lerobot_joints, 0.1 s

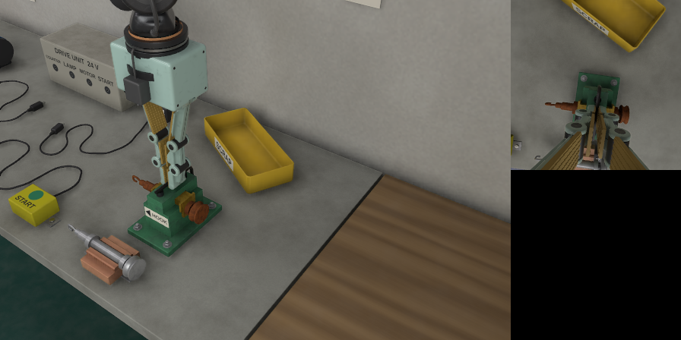R joints -42 45 101 0 34 132, 619 526 914, 0 0 -100, 100 0 0, 4. Torso joints 164. Camera 1135 33 1482, -45 64 -62, 82 58 1
{"j1.pos": -41.8, "j2.pos": 45.2, "j3.pos": 101.2, "j4.pos": -0.1, "j5.pos": 33.6, "j6.pos": 131.9, "grip.pos": 2, "t1.pos": 164.5}

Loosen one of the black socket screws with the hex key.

{"j1.pos": -41.8, "j2.pos": 44.9, "j3.pos": 101.2, "j4.pos": -0.1, "j5.pos": 33.9, "j6.pos": 131.9, "grip.pos": 0, "t1.pos": 164.5}
